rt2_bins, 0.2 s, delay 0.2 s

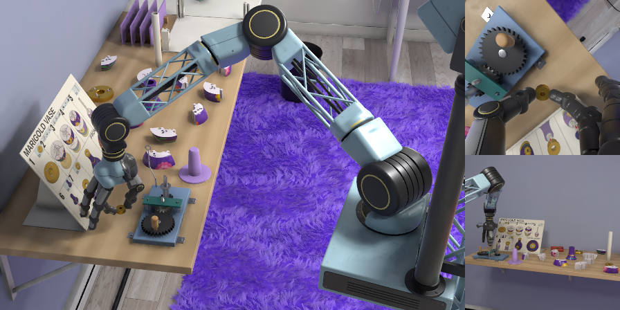R 778 91 88, 0 0 -100, 60 80 0, 20, tips 0 -23 175, 30 97 175, 0 21 177, -30 96 175. Base. Camera -40 1374 1388, 28 -75 -60, -94 -35 0

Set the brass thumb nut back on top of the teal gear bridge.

0 106 102 136 128 128 129 245 128 128 128 128 128 128 128 128 128 128 128 128 128 128 128
